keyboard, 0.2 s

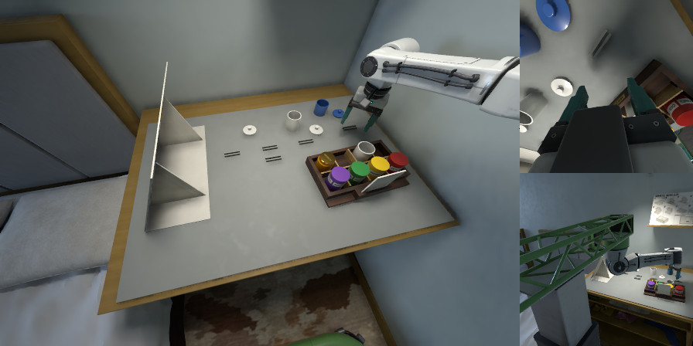R 355 448 499, -1 100 0, 87 1 -49, 74. Base. Head -12 58. Camera 539, 0 85 53, 100 0 0

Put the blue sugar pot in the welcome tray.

B 24 6 0.0
